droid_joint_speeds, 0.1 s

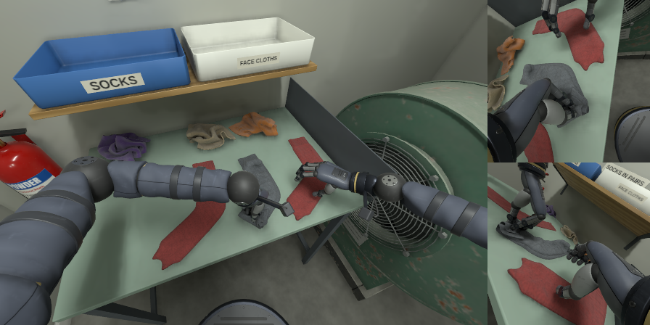R joints 39 68 -66 104 133 -20 -74, 503 -210 858, 26 39 -88, 50 73 47, 62, tips 15 8 124, 21 85 125, 4 85 125, -12 86 122, -28 88 109. L joints 69 19 -96 109 45 -76 69, 413 -36 827, -21 11 -97, -86 44 24, 0, tips 16 -36 126, 21 -51 126, 3 -48 126, -12 -47 122, -28 -49 109. Torso joints 691. Base. Head 0 49. Camera 128 0 1400, 66 0 -75, 0 -100 0

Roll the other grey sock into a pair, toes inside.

[0.00, 0.00, 0.01, -0.01, 0.01, -0.01, -0.01, 0.36, 0.000, 0.000, 0.000, 0.000, 0.000, 0.000, 0.000, 0.000, 0.000, 0.000, 0.000, 0.000, 0.000, 0.000, 0.000, 0.07, -0.06, 0.11, -0.18, 0.43, -0.05, -0.22, 1.00, -0.007, -0.010, 0.000, 0.000, 0.000, 0.000, 0.000, 0.000, 0.000, 0.000, 0.000, 0.000, 0.000, 0.000, 0.000, 0.000, 0.000, 0.000, 0.00, 0.00, 0.00]
